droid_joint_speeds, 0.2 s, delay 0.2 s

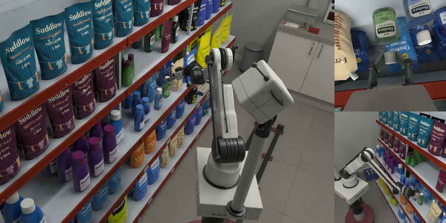R joints 80 48 135 45 62 -64, 333 -803 185, 69 -35 -63, 45 89 0, 33. Torso joints 404. Base. Camera 380 1170 1446, -3 -79 -62, -100 -3 8

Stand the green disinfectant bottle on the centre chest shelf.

[0.02, -0.33, -0.44, 0.01, 0.01, -0.01, 0.86, 0.000, 0.000, 0.000, 0.00]
